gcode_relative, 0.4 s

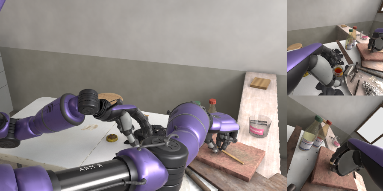R 1040 133 72, 23 5 -97, 95 19 24, 11, tips 26 61 218, 42 96 220, 11 99 220, -17 75 98, -39 73 89. L 740 313 97, 37 -37 -85, -70 -71 1, 95, tips 27 -21 218, 41 -143 220, 11 -143 219, -17 -70 116, -37 -68 104. Camera 220 -827 935, 38 81 -44, 90 -43 -2

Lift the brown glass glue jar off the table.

T1 G91 G1 X-8.5 Y-1.0 Z49.1 A0.0 B0.0 C0.0 S54.8
T1 M100 (thumb) 0.8 -22.8 -0.1
T1 M100 (index) -0.6 24.6 0.3
T1 M100 (middle) 0.0 23.2 0.1
T1 M100 (ring) 0.3 -2.7 9.2
T1 M100 (little) 0.1 -2.2 7.5
T2 G91 G1 X6.2 Y-4.8 Z-31.0 A0.0 B0.0 C0.0 S95.7
